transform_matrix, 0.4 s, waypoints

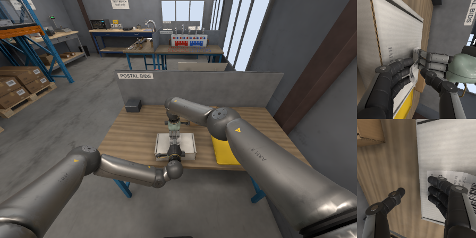R 735 10 108, 33 0 -94, -94 0 -33, 49, tips 0 -34 145, 23 32 147, 0 33 146, -23 32 147. L 616 9 119, 91 0 -41, 41 -1 91, 20, tips 0 18 145, 23 -16 147, 0 -21 146, -23 -17 146. Base. Camera 138 -1 744, 75 -2 -66, -3 -100 0
right matrix: 0.002 -0.943 0.334 0.735 -1.000 -0.002 0.001 0.010 0.000 -0.334 -0.943 0.108; gripper: 0.049; thumb: 0.000 -0.034 0.145; index: 0.023 0.032 0.147; middle: 0.000 0.033 0.146; ring: -0.023 0.032 0.147
left matrix: 0.002 0.411 0.912 0.616 1.000 -0.007 0.001 0.009 0.006 0.912 -0.411 0.119; gripper: 0.020; thumb: 0.000 0.018 0.145; index: 0.023 -0.016 0.147; middle: 0.000 -0.021 0.146; ring: -0.023 -0.017 0.146
base: 0.000 0.000 0.000

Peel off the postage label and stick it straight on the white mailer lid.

right matrix: 0.002 -0.943 0.332 0.734 -1.000 0.000 0.006 0.010 -0.006 -0.332 -0.943 0.102; gripper: 0.055; index: 0.023 0.038 0.148; middle: 0.000 0.038 0.147; ring: -0.023 0.037 0.148
left matrix: 0.006 0.407 0.913 0.612 1.000 -0.009 -0.003 0.008 0.007 0.913 -0.407 0.119; index: 0.023 -0.017 0.147; middle: 0.000 -0.018 0.146; ring: -0.023 -0.018 0.146
